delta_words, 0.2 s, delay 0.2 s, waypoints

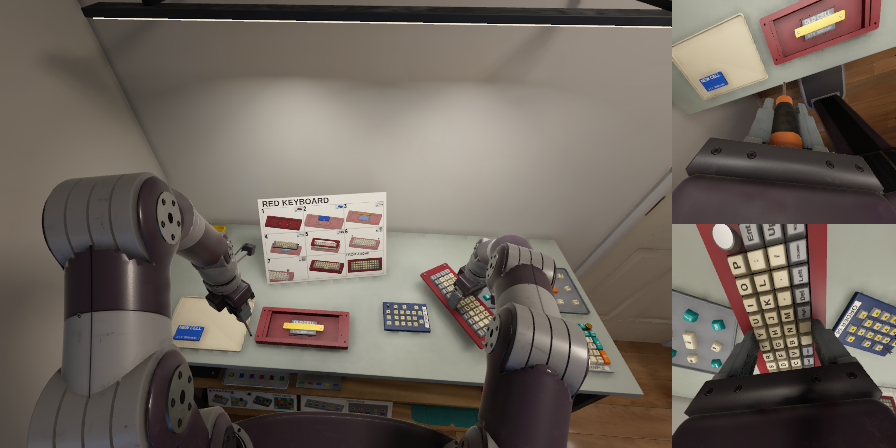R 392 832 492, -1 100 -1, -90 -1 -44, 74. L -229 656 355, 0 100 0, 84 0 -55, 30. Base. Head 4 45. Camera 1769, 0 71 70, 100 0 0

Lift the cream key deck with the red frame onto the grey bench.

R right 4 down 3 away 1 tipaway 0 close 10 L right 0 tipaway 0 close 30 B500500500
